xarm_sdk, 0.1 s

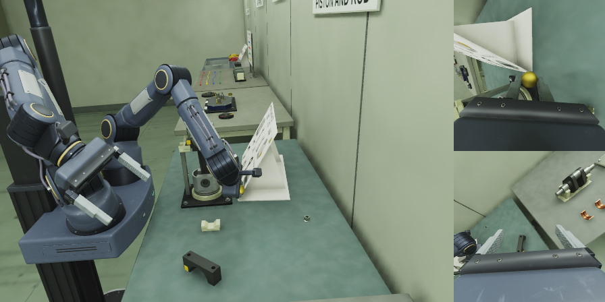R 254 -398 324, 73 -18 -66, -46 -84 -29, 110. L 481 17 94, 19 66 -72, -18 -70 -69, 34. Base. Camera 472 -968 631, -2 93 -37, 100 -1 -8
right.set_servo_cartesian([253.9, -398.1, 324.0, -156.4, -44.2, -45.7])
right.set_gripper_position(850)
left.set_servo_cartesian([481.5, 17.3, 94.1, -136.2, -0.8, -15.4])
left.set_gripper_position(261)
base.move(0.0, 0.0, 0.0)

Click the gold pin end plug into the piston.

right.set_servo_cartesian([253.9, -398.1, 324.0, -156.4, -44.3, -45.7])
left.set_servo_cartesian([457.8, 17.7, 89.6, -131.4, 5.9, -19.5])
left.set_gripper_position(0)
